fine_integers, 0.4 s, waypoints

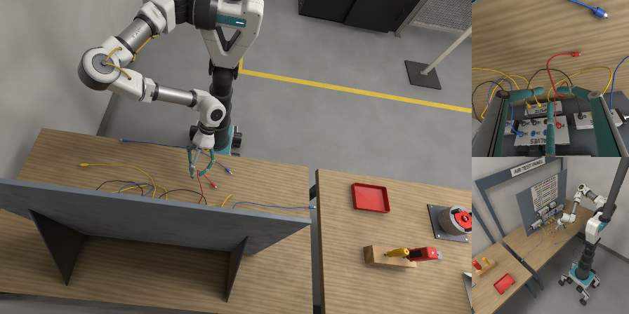R 498 -52 946, 51 -13 -85, 63 73 27, 30, tips 0 -22 200, 19 11 200, -18 11 199. Base. Camera 911 23 1964, -45 7 -89, -10 99 13
49792,-5204,94584,9909,23949,1023,3020,0,-2172,19963,1878,1077,19958,-1827,1061,19943,0,0,0

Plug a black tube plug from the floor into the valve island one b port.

50411,-14856,96769,6651,25461,1876,3090,0,-2167,19966,1841,1063,19971,-1887,1113,19943,-5,3,-1
